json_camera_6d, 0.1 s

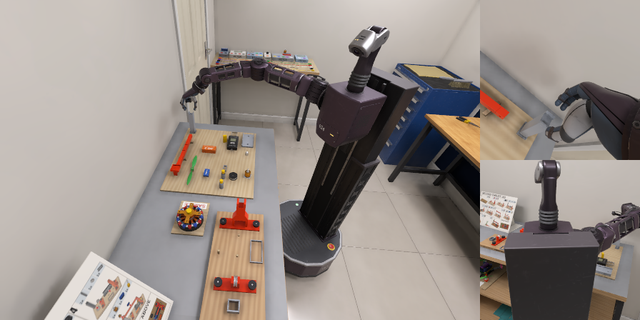R -272 -281 1203, -4 75 66, -100 -8 2, 40, tips 13 13 104, 20 65 106, 5 65 106, -8 33 55, -18 33 50. Base. Camera 1614, 4 -75 -66
{"arm": {"position": [-0.272, -0.281, 1.203], "rotation": [-0.070, 0.659, -0.749, -0.997, -0.079, 0.023], "gripper": 0.040, "thumb": [0.013, 0.013, 0.104], "index": [0.020, 0.065, 0.106], "middle": [0.005, 0.065, 0.106], "ring": [-0.008, 0.033, 0.055], "little": [-0.018, 0.033, 0.050]}, "base": [0.000, 0.000, 0.000]}

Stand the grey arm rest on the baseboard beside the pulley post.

{"arm": {"position": [-0.269, -0.264, 1.213], "rotation": [-0.078, 0.658, -0.749, -0.996, -0.083, 0.031], "gripper": 0.040, "thumb": [0.013, 0.013, 0.104], "index": [0.020, 0.066, 0.105], "middle": [0.005, 0.065, 0.106], "ring": [-0.008, 0.034, 0.056], "little": [-0.018, 0.033, 0.050]}, "base": [0.000, 0.000, 0.000]}
